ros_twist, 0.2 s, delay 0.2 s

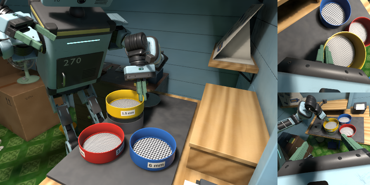R 347 -221 312, 51 67 -55, 78 -63 -4, 110. L 588 16 115, 43 -19 -88, -41 -91 0, 4. Camera 1018 -389 437, -67 59 -45, 66 75 3

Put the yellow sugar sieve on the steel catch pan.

right_twist: {linear: {x: 0.000, y: 0.000, z: 0.000}, angular: {x: 0.00, y: 0.00, z: 0.00}}
right_gripper: {position: 0.110}
left_twist: {linear: {x: 0.003, y: -0.001, z: -0.028}, angular: {x: 0.00, y: 0.00, z: 0.00}}
left_gripper: {position: 0.000}
